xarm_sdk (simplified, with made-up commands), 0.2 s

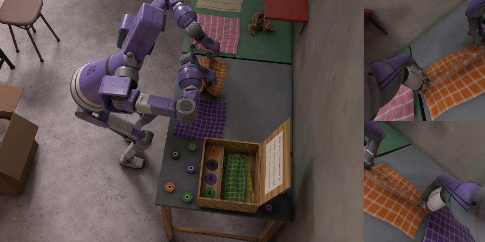R 481 70 847, 0 0 -100, 100 0 0, 0, tips 16 42 123, 21 56 125, 5 55 124, -13 52 122. L 484 247 845, 1 0 -100, -100 0 -1, 0, tips 15 -36 126, 20 -49 125, 5 -48 124, -13 -48 122. Base. Camera 524 -1146 2583, -7 49 -87, 99 14 -1
right.set_servo_cartesian([481.3, 69.7, 847.4, -179.8, 0.1, 90.0])
right.set_gripper_position(0)
right.move_thumb(15.6, 42.3, 122.6)
right.move_index(20.8, 55.9, 124.9)
right.move_middle(4.5, 55.1, 124.2)
right.move_ring(-12.6, 51.9, 122.0)
left.set_servo_cartesian([483.9, 246.6, 845.4, -179.5, 0.1, -89.9])
left.set_gripper_position(0)
left.move_thumb(14.5, -35.6, 125.6)
left.move_index(20.4, -48.6, 125.1)
left.move_middle(4.6, -47.6, 124.0)
left.move_ring(-13.0, -47.6, 122.0)
base.move(0.0, 0.0, 0.0)

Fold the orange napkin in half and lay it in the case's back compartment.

right.set_servo_cartesian([482.3, 69.5, 857.4, -179.8, 0.1, 90.0])
right.move_thumb(15.9, 48.2, 120.5)
right.move_index(20.4, 50.3, 122.8)
right.move_middle(4.6, 54.2, 123.8)
right.move_ring(-12.6, 51.8, 122.0)
left.set_servo_cartesian([483.9, 246.6, 855.4, -179.5, 0.1, -89.9])
left.move_thumb(16.6, -53.1, 119.9)
left.move_index(19.8, -40.8, 122.1)
left.move_middle(4.2, -46.7, 123.9)
left.move_ring(-13.0, -47.5, 122.0)
base.move(0.0, -0.2, 0.0)
